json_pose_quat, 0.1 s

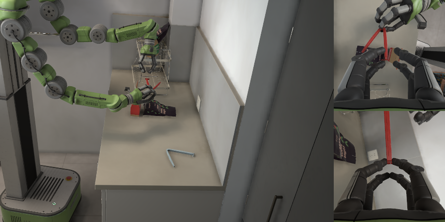R 710 59 210, 69 72 1, 16 -17 97, 5, tips 18 -10 146, 18 11 147, -18 6 144, -18 -6 144. L 654 160 295, 3 -38 -92, -95 -29 10, 18, tips 18 17 147, 18 -17 147, -18 -17 146, -18 17 147. Base. Camera 946 -1687 1086, -7 87 -49, 99 13 9
{"right": {"position": [0.710, 0.059, 0.210], "rotation": [0.187, 0.335, 0.617, 0.687], "gripper": 0.005, "thumb": [0.018, -0.010, 0.146], "index": [0.018, 0.011, 0.147], "middle": [-0.018, 0.006, 0.144], "ring": [-0.018, -0.006, 0.144]}, "left": {"position": [0.654, 0.160, 0.295], "rotation": [0.150, 0.795, -0.575, 0.124], "gripper": 0.018, "thumb": [0.018, 0.017, 0.147], "index": [0.018, -0.017, 0.147], "middle": [-0.018, -0.017, 0.146], "ring": [-0.018, 0.017, 0.147]}, "base": [0.000, 0.000, 0.000]}

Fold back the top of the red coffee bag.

{"right": {"position": [0.699, 0.012, 0.198], "rotation": [0.261, 0.306, 0.593, 0.697], "gripper": 0.000, "thumb": [0.018, -0.001, 0.143], "index": [0.018, -0.003, 0.141], "middle": [-0.018, 0.001, 0.141], "ring": [-0.018, 0.000, 0.141]}, "left": {"position": [0.643, 0.159, 0.294], "rotation": [0.156, 0.778, -0.592, 0.139], "gripper": 0.019, "middle": [-0.018, -0.017, 0.147]}}
